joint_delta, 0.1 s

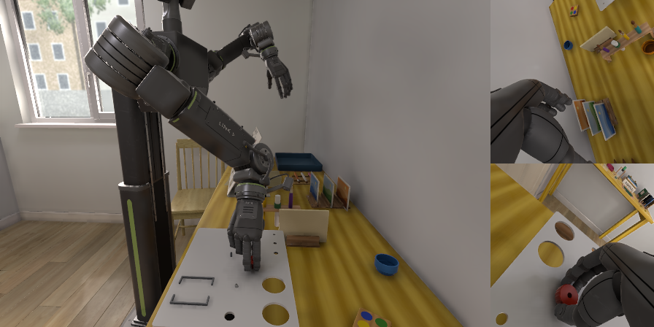R joints 72 66 -115 101 44 -79 144, 408 -439 102, 1 1 -100, 4 -100 -1, 19, tips 13 23 104, 20 54 106, 5 55 105, -8 35 47, -18 35 43. L joints 132 37 -112 128 -84 69 -155, 403 101 440, 6 47 -88, -56 74 36, 81, tips 13 10 103, 18 -89 104, 3 -90 105, -11 -90 102, -24 -88 86. Torso joints 848. Base. Camera 472 -848 406, -19 95 -25, 98 19 0

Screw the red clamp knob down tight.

R592418393406713479661485t502516495i498490497m500494498r499501499l500499501 L501500501501502500500500 B500500500
